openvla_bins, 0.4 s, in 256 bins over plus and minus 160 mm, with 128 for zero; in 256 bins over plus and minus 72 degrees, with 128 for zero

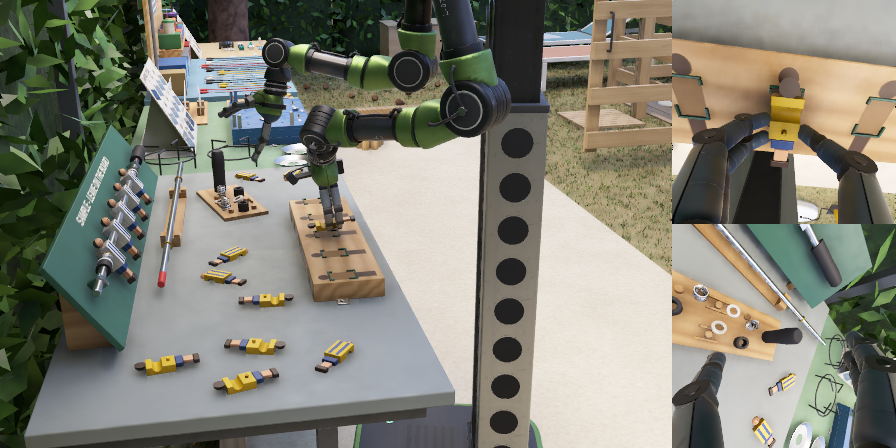R -247 -231 2136, -66 61 43, -56 -79 26, 126, tips 0 -75 146, 12 74 147, -12 74 147. L -9 -9 1813, 15 92 36, -17 -33 93, 28, tips 0 23 145, 12 -22 146, -12 -22 146. Base. Camera 1514, -3 -94 -35

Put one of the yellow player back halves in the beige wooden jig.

128 128 128 128 128 128 255 128 128 128 128 128 128 128 128 128 127 135 129 128 128 128 26 128 128 128 128 128 128 128 128 128 128 128 128
